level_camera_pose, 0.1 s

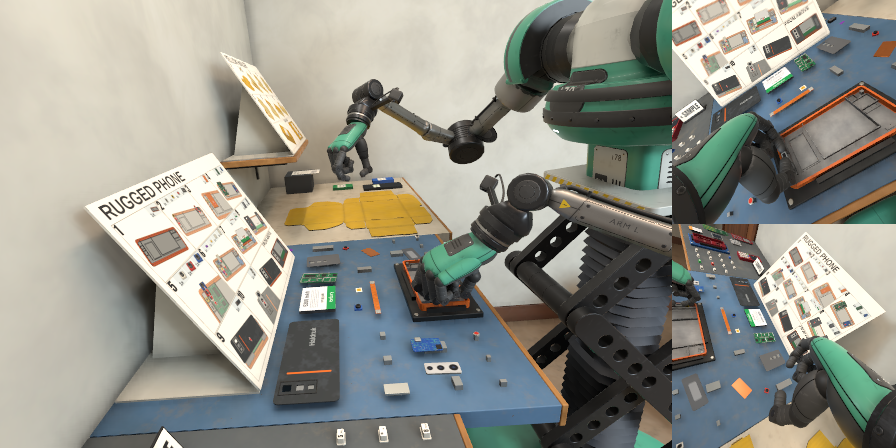R 31 181 830, 11 99 -11, -74 1 -67, 22, tips 16 21 106, 17 73 107, 6 44 75, -10 40 66, -21 39 59. L 151 329 525, 1 99 16, 100 0 -4, 2, tips 18 -34 107, 18 -57 108, 7 -44 66, -10 -41 59, -22 -41 54. Base. Camera 349, -3 32 95, 100 8 0
R508545457511599489426501433022t500500500i500500500m500500500r500500500l500500500 L538582381501599516600500496002t500500500i500500500m500500500r500500500l500500500 B500500500

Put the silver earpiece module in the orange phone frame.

Rt500499500r501500500l500500499 L538583381501599516600500496000t500497498i501504498r500501501l501500501
